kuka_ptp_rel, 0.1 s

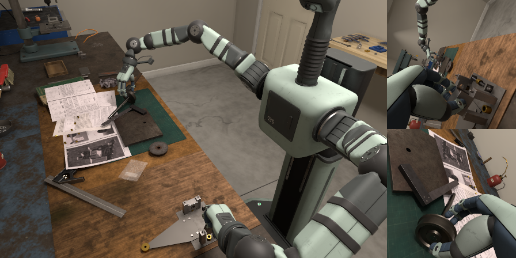R joints 142 51 -19 58 -29 -59 -61, 505 -542 963, 0 0 -100, 81 59 0, 42, tips 13 11 105, 20 66 105, 5 64 105, -8 34 55. L joints 130 37 6 80 -57 -60 -80, 504 211 972, 14 -38 -92, 26 91 -33, 8, tips 16 -33 104, 18 -56 105, 2 -53 102, -9 -33 55. Torso joints 655. Base. Camera 711 519 1544, -36 -71 -60, -90 45 0

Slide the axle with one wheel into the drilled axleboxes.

R: PTP_REL {A1 -0.07, A2 -0.01, A3 0.07, A4 -0.05, A5 0.02, A6 -0.02, A7 0.01}
R: GRIP(39.8)
R: SET_thumb({thumb_x 0.0, thumb_y -1.7, thumb_z 0.1})
R: SET_index({index_x 0.0, index_y 1.6, index_z 0.0})
R: SET_middle({middle_x 0.0, middle_y 1.6, middle_z 0.6})
R: SET_ring({ring_x 0.0, ring_y -1.0, ring_z 0.6})
L: PTP_REL {A1 -0.09, A2 0.02, A3 0.09, A4 -0.09, A5 0.01, A6 -0.05, A7 0.03}
L: GRIP(0.0)
